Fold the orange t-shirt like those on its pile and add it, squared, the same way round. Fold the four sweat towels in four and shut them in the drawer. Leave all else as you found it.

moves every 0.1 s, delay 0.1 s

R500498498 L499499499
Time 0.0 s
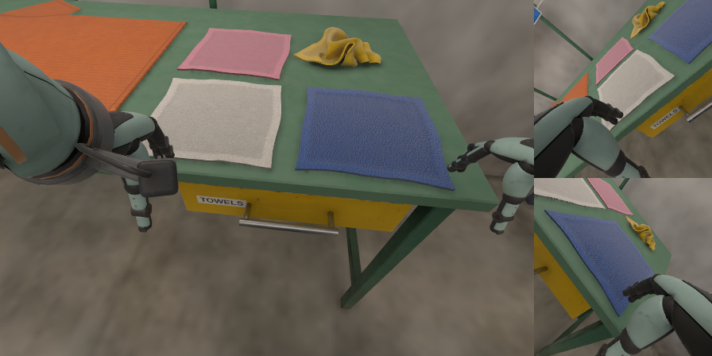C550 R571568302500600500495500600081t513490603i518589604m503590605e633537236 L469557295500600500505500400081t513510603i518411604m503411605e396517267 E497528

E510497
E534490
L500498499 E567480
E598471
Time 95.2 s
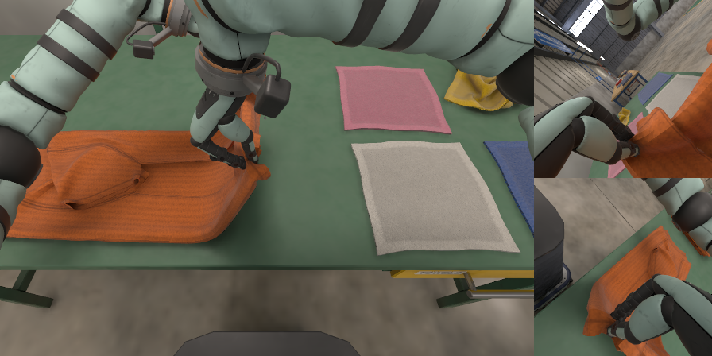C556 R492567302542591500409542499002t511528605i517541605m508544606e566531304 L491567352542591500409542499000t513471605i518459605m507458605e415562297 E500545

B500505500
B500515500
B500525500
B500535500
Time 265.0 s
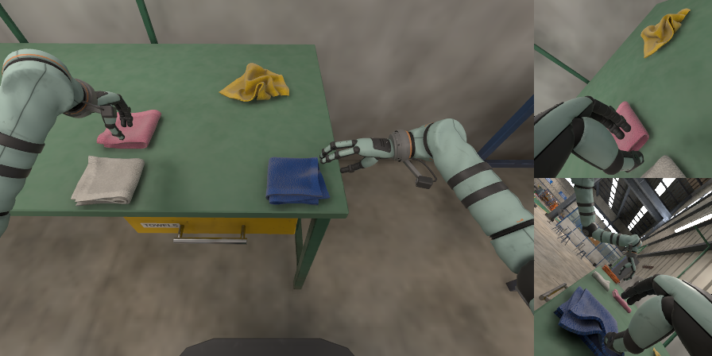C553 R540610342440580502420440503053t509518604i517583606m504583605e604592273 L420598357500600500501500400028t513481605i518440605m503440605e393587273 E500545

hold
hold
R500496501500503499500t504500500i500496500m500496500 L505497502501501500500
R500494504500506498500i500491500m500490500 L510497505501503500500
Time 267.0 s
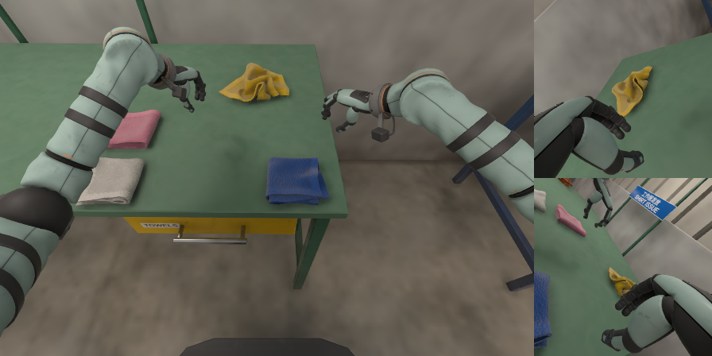C553 R537600368481596521440472574030t513518605i517560606m504561605e603576286 L459598381504600509460510409028t513481605i518440605m503440605e418581294 E500545

R493499519496516497500 L520502509502507499500
R492500519495516497500 L521503508502508499500
R491500519495516497500 L520503508502507499500
R490501519495516497500 L520503508502507499500
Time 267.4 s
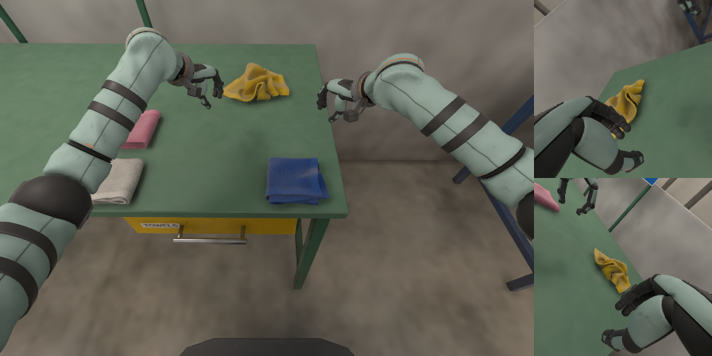C553 R534601377489598517459480589030t513518604i517560606m504561605e593574293 L468600385507599511450513414028t513481605i518440605m503440605e426579297 E500545

R491502517496515498500 L518504506502507499500
R492502516496513498500 L515503505502506499500
R493502514496511498500 L513503503502505499500
R493502512497510498500 L512502503501504499500
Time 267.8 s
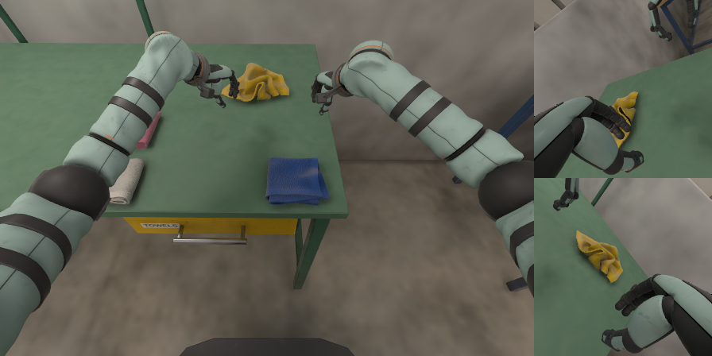C553 R531602385496599512478488597030t513518604i517560606m504561605e581571299 L476602389509599513442516420028t513481605i518440605m503440605e432577299 E500545

R494502510498509498500 L510502502501504499500
R495501507499507499500 L507501501501503499500
R498500503
R499498500500501499500 L501498498
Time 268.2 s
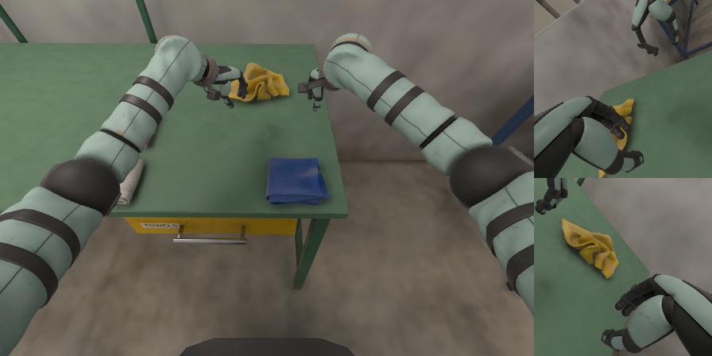C553 R529604390499600509490491599030t513518604i517560606m504561605e575569302 L480603390511599513438517423028t513481605i518440605m503440605e435575300 E500545

hold
hold
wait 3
L499498498
hold
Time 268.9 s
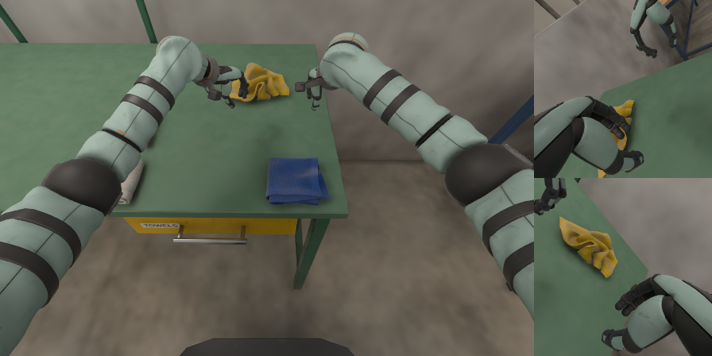C553 R529604390500600509490491599030t513518604i517560606m504561605e574569302 L480603390511598513438517423028t513481605i518440605m503440605e435575300 E500545

hold
hold
B503501500
B512505500
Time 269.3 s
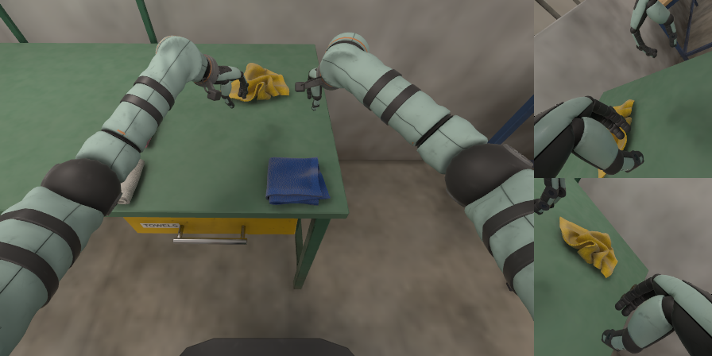C553 R529603390500600509490491599030t513518604i517560606m504561605e574569302 L480603391511598513438517423028t513481605i518440605m503440605e434576300 E500545

B524509499
B536513499
B544517499
B549519499
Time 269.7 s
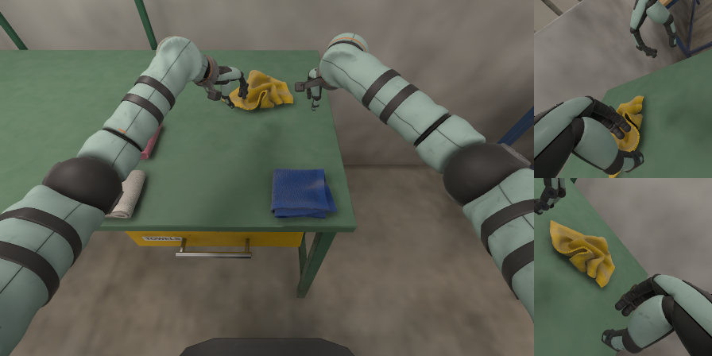C553 R528604391499600509490491599030t513518604i517560606m504561605e573569303 L480604391511599513438517423028t513481605i518440605m503440605e435575301 E500545

B550518499
B547517499
L501496495 B539515499
B530512499
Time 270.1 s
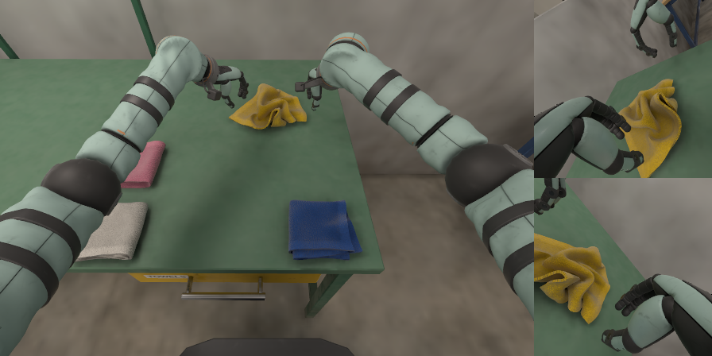C554 R529604389500600508490492599030t513518604i517560606m504561605e575569300 L480604390511599513438517423028t513481605i518440605m503440605e435576298 E500545

B518507500
hold
hold
hold
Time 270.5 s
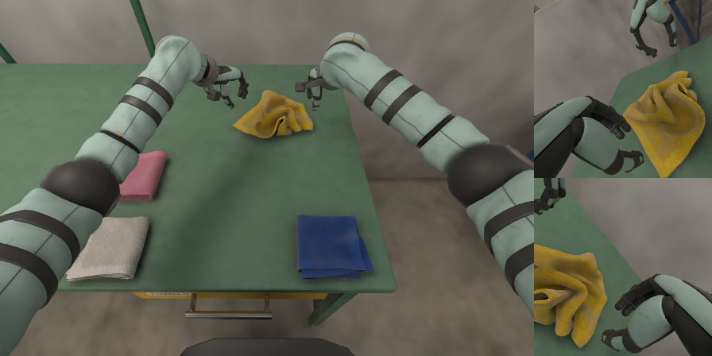C554 R529603389500600509490491599030t513518604i517560606m504561605e575569301 L480603390511598513438517423028t513481605i518440605m503440605e434576299 E500545

hold
hold
hold
hold
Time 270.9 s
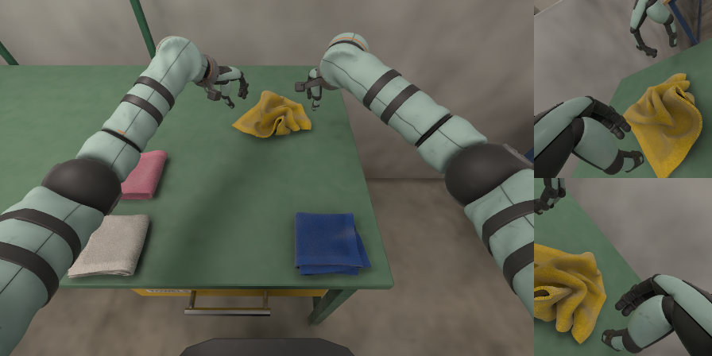C553 R529604390500600508490492599030t513518604i517560606m504561605e574569302 L480604390511599513438517423028t513481605i518440605m503440605e435575300 E500545

hold
hold
hold
R500504501499501500500 L500505500499498501500
